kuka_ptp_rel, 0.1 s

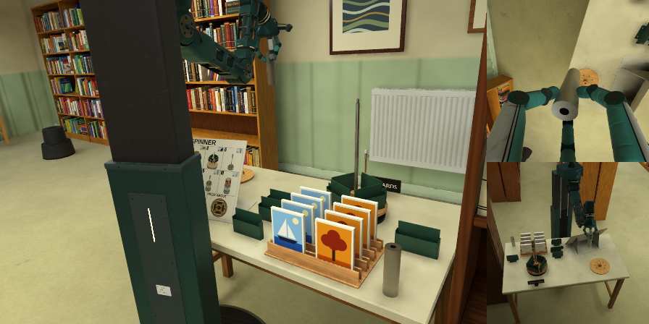R joints 14 57 104 -9 -112 -165, 598 -136 1249, 22 3 -97, -82 54 -17, 29, tips 0 -24 151, 21 12 151, -17 10 151. Torso joints 746. Base. Camera -884 -548 1333, 88 34 -32, 33 -94 -8

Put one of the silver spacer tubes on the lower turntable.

PTP_REL {A1 2.74, A2 0.18, A3 0.06, A4 -0.57, A5 -0.25, A6 0.32}
GRIP(13.8)
